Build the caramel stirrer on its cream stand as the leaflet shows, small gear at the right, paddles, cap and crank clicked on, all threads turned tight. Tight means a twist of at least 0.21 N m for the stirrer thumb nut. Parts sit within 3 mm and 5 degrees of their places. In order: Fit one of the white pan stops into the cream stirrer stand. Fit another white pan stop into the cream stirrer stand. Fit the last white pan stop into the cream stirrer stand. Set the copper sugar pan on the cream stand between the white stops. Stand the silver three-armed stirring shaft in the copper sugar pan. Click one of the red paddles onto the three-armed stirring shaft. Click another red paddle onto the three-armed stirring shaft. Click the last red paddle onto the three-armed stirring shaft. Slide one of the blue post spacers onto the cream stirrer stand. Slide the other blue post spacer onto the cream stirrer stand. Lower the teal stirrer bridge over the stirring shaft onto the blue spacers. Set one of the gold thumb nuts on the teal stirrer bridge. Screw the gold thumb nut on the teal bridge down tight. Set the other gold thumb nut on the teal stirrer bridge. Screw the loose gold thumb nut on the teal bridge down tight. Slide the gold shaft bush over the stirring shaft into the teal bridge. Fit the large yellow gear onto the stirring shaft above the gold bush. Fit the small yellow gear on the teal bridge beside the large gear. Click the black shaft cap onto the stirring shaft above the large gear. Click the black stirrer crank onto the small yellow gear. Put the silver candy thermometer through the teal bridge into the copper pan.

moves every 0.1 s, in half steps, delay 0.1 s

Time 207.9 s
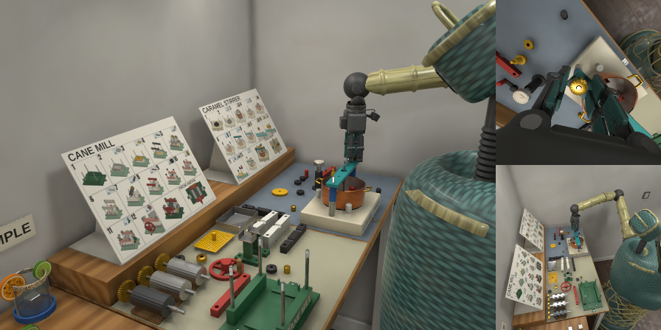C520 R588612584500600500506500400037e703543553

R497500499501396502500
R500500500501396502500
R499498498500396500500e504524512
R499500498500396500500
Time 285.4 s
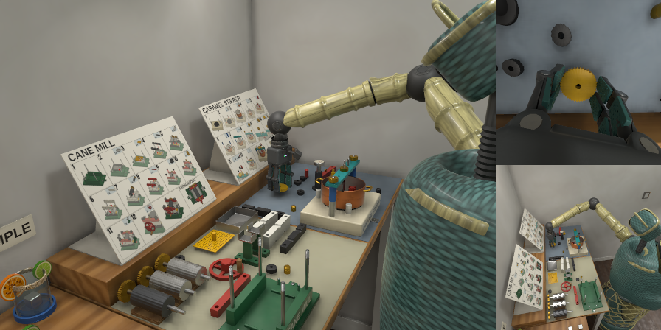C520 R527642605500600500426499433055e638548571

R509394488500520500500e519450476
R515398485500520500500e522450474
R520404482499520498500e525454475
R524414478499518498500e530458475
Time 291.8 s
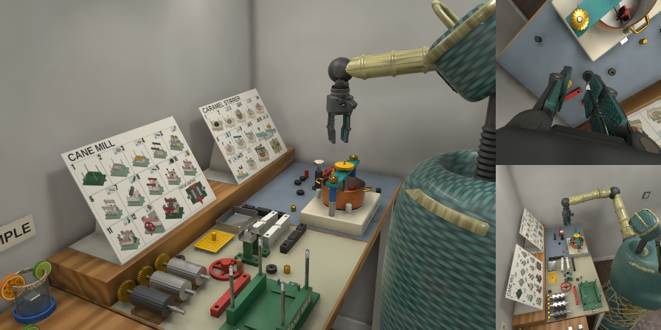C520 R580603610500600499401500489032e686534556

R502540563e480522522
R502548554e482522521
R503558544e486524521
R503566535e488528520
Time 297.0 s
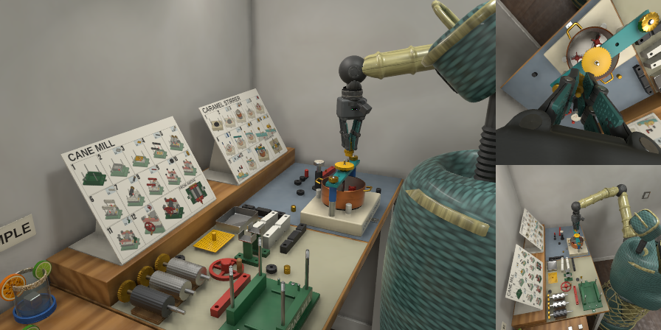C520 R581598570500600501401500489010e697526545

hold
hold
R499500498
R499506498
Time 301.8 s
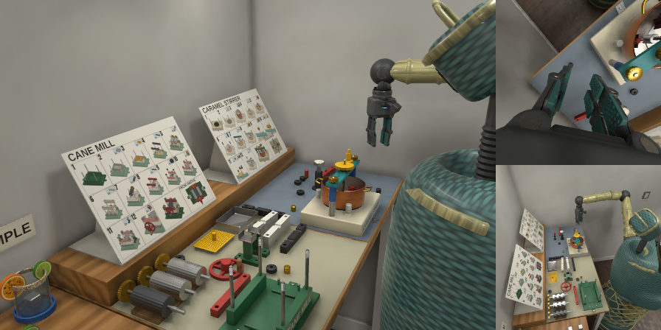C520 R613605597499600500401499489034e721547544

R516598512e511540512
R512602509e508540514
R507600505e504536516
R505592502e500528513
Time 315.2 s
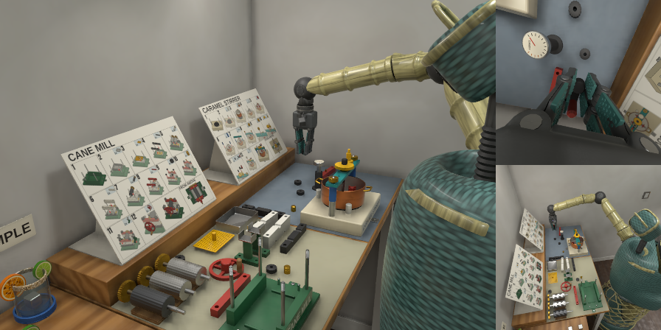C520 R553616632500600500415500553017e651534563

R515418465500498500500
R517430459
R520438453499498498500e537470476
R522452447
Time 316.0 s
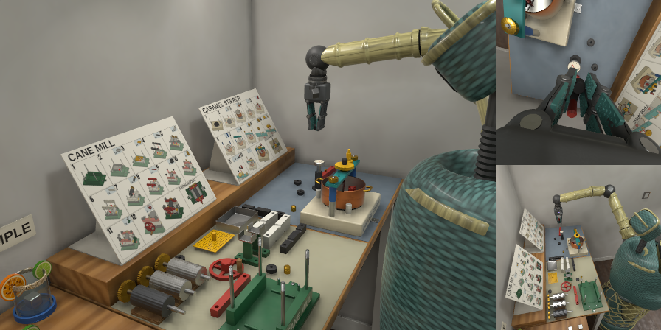C520 R563592610500600500414500551017e669521551

R542498405e571484466
R543500399497498499500e571488466
R543500399497498499500e567492468
R541504403e564494468
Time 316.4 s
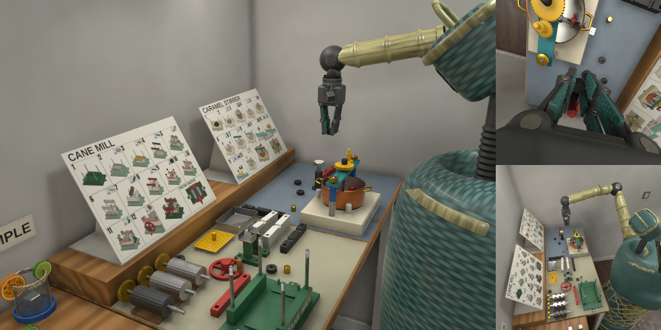C520 R571592592500600501413499550017e680518545

R540508410497498499500e557498471
R532514428e544502481
R521518450e528504489
R509514475
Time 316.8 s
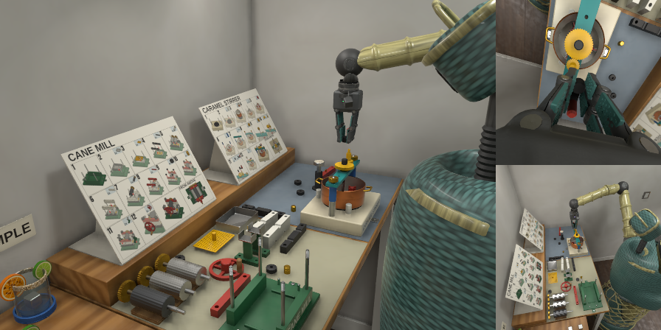C520 R580594572500600500412500548017e694518539

hold
R499500498500500500500
hold
hold
R498504501
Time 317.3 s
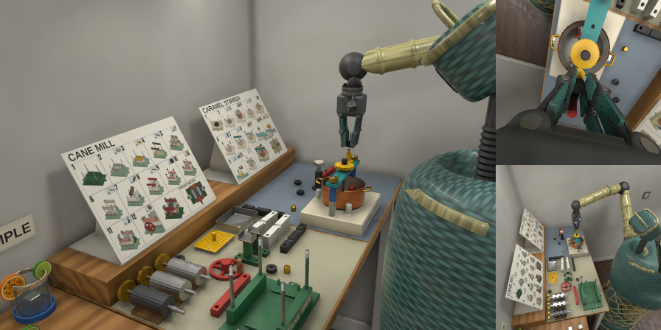C520 R581595570500600500413500549017e695518538

R499510503500502500500
R500514500
R500516500
R500518500
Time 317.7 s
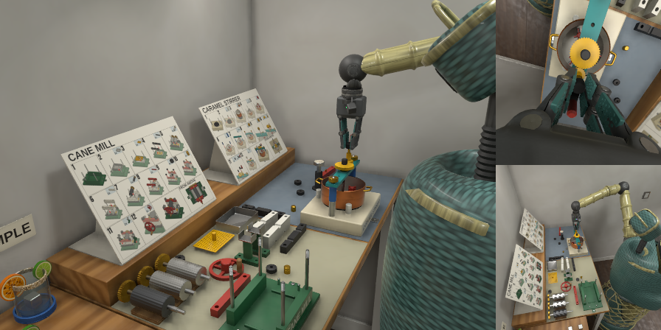C520 R581598570500600500413500549017e694518539

R500520500
R499520498
R499522498e503510510
R500530500
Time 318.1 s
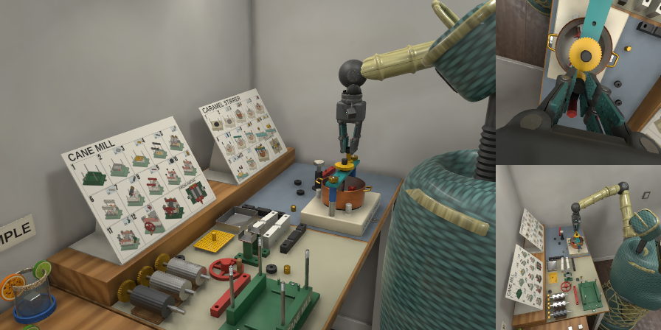C520 R581601570500600500413500549017e694519540

R501536502500500500500
R501538502
hold
R502528504
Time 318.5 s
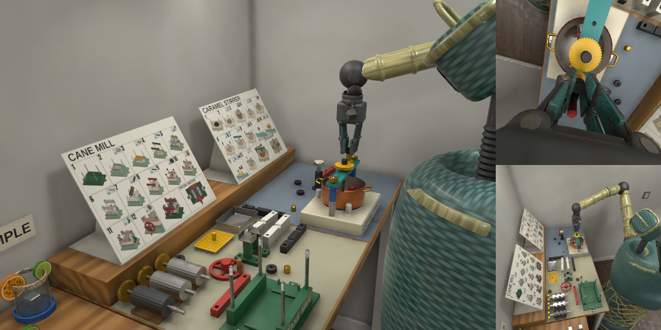C520 R581601570499600501413499549017e694519540

R502516504
R502508504
R502504504
R502502504
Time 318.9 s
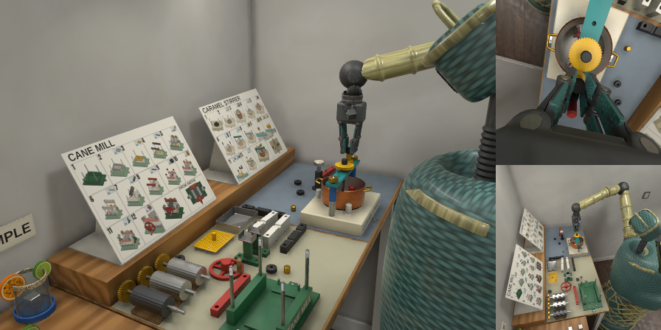C520 R581601570499600500413499549017e694519540

hold
hold
R500500500500500500500
hold
hold
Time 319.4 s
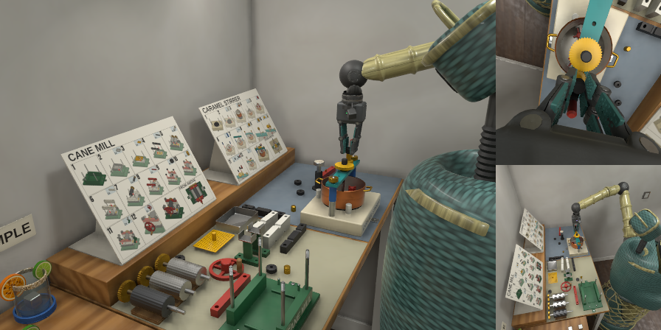C520 R581601570499600500413499549017e695519540

hold
R500500500500500500514
hold
hold
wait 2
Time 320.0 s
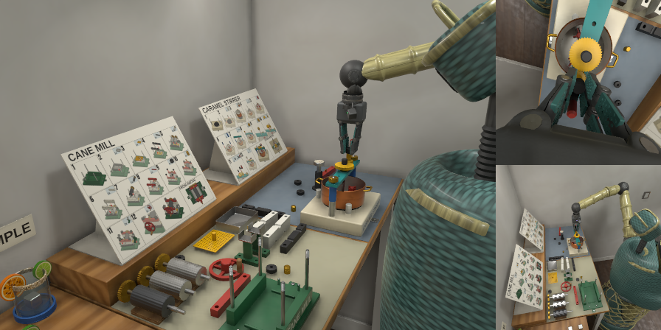C520 R581601570499600499413499549018e695519540

hold
R500494500502500499500
R500476500
R499456503
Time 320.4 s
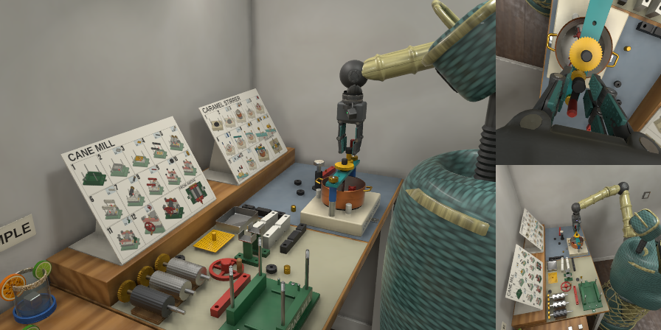C520 R581600571499600500413499549031e695518539

R497446504e501490488
R495448512499500498524e494492494
R486460533e481494503
R476470556500498500500e466496514
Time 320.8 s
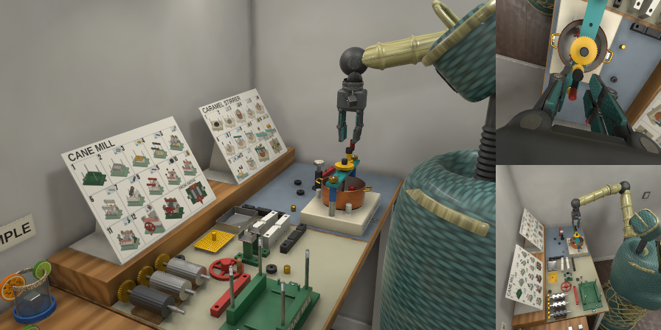C520 R580589573500600500413500549039e693516538

R468484579502496499500e452502526
R465492591502494499500e445506532
R465500591e443510533
R468508583500496500500e446512531
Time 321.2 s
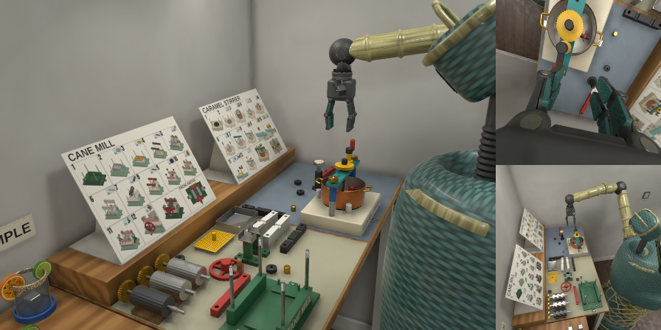C520 R574586590500600500411500546055e682517544

R471520573501496502500e453516530
R475530563503496501500e459520529
R479544554e466522530
R481556544503496501500e471524530
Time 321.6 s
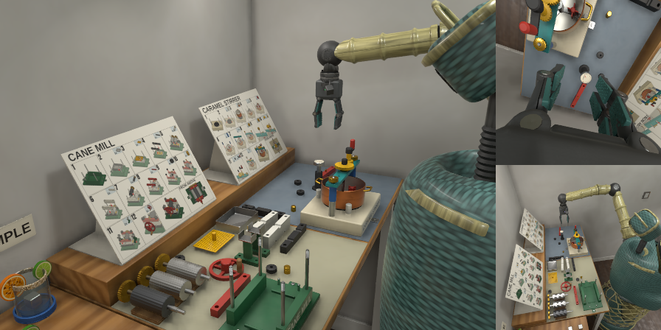C520 R568590604500600499410500544055e674520549

R485570535e477528528
R490580528502496499500e482530526
R493588520500496500500e485532526
R495586512501496502500e490530524
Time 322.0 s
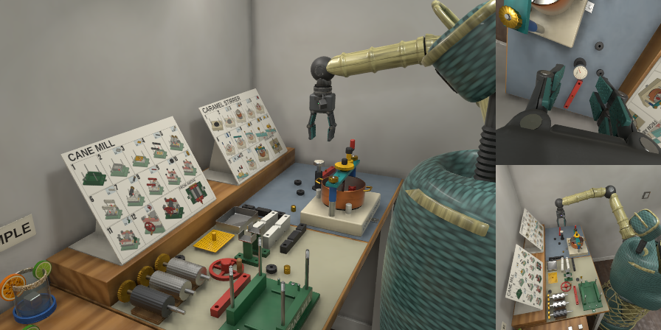C520 R565607614501600500409501542055e667528557

R498570505e496524518
R500548500e498516513
R499522498
hold
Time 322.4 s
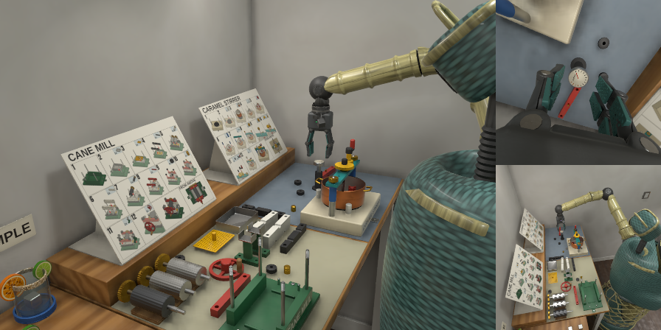C520 R564620615500600500409500540055e667532560

hold
hold
hold
R499514498
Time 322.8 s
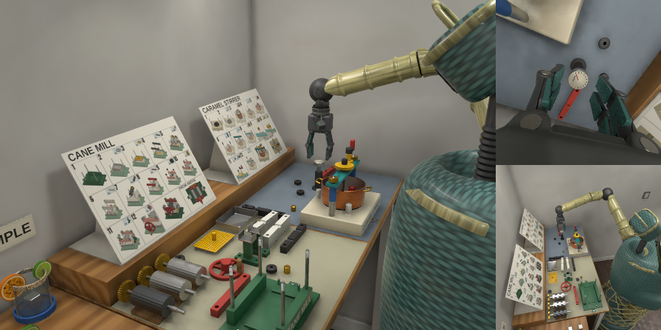C520 R564620615500600500409500540055e667532560

R499530498
R499536498
R499530498
R499516498
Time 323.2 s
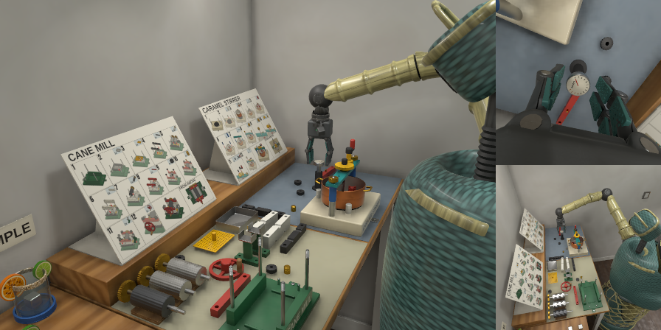C520 R564627615500600500408500540055e666533561

Re503508505
hold
R502500499500500500474
hold
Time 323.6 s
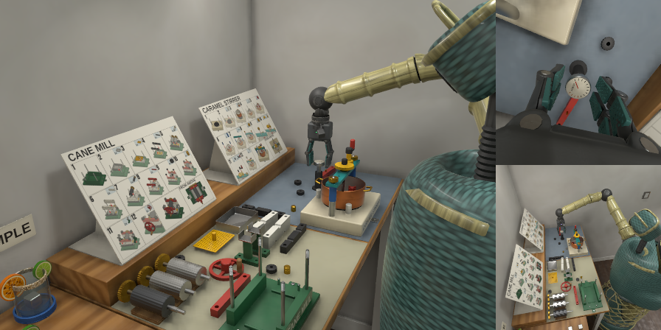C520 R564628615500600500409500540055e666534562

hold
hold
hold
hold
R499488498
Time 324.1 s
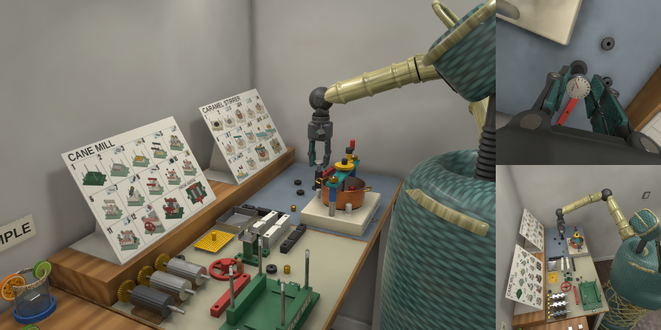C520 R564628615500600500409500540036e666534562

R499466498
R497440499500500500504
R497418499e504476482
R499404498e506474481
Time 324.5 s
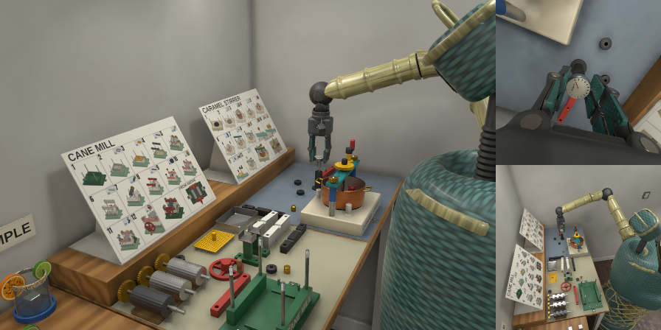C520 R564621615499600500408499540036e667532560

R502400495e506472478
R501402488e506470477
R500408479e505470475
R500418470e506470474
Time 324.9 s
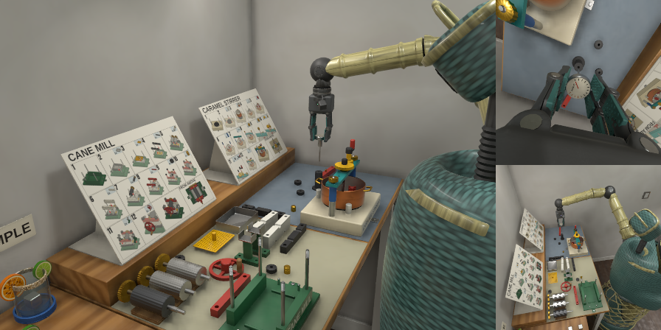C520 R564598613499600500408499540036e669524553

R501430461e511472474
R503442451e514474475
R504450444e518474474
R503460435e521476472
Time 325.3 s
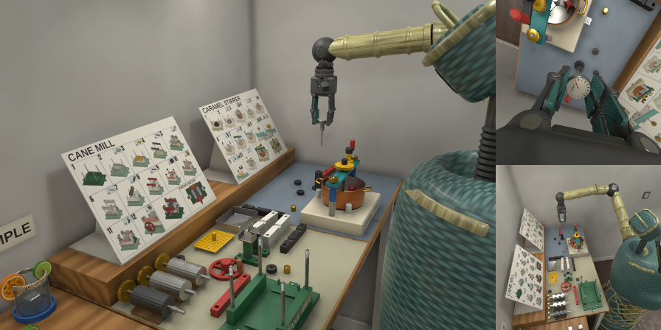C520 R565585605500600500409500540036e671519549

R505470425e524478473
R506480415e528480471
R506488406e529480470
R507498399e529482470
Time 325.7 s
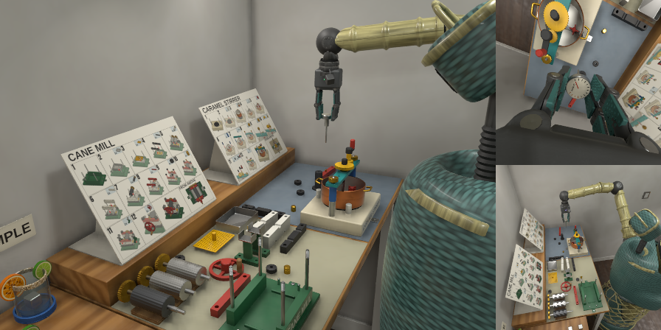C520 R566578587500600501409499540036e679513541

R506502397e528484471
R506508397497498499500e524484473
R506514397e521486475
R505524409e517490482
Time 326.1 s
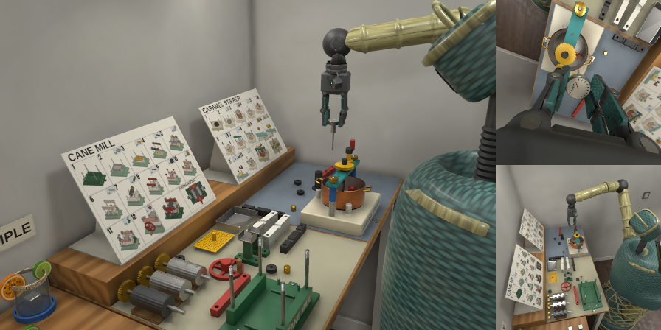C520 R568578567500600501408500540036e683510536

R504534427e512494489
R502542449e505500497
R502546470e500504504
R501536486e498506505
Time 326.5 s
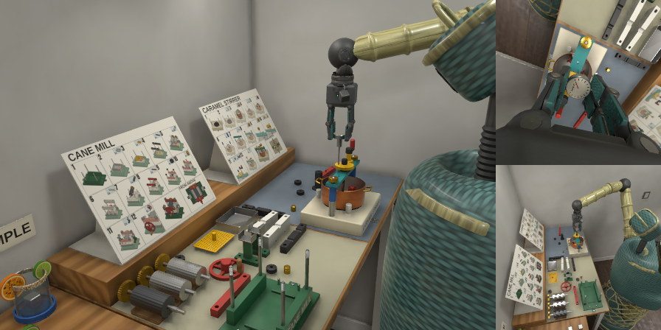C520 R569587550500600500408500540036e686509533

R500516496
hold
hold
hold
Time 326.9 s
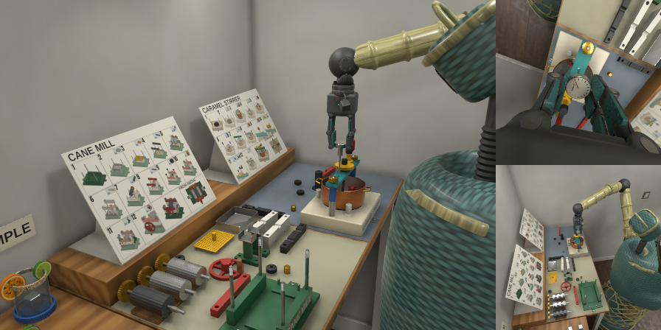C520 R569590549500600500408500540036e685509533

R499502498
R499506498
R497510499
R497510499
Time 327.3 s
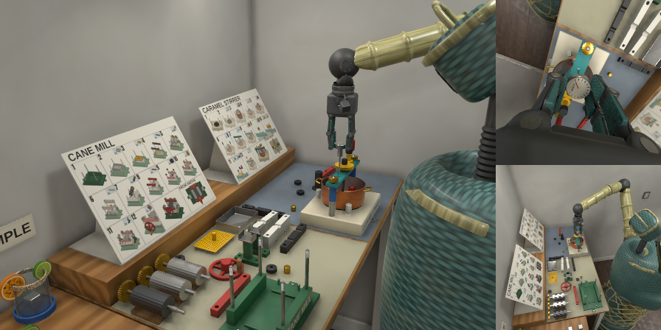C520 R569591549500600500408500540036e685509533

R500510500
R502510499
R501510497
R499510498
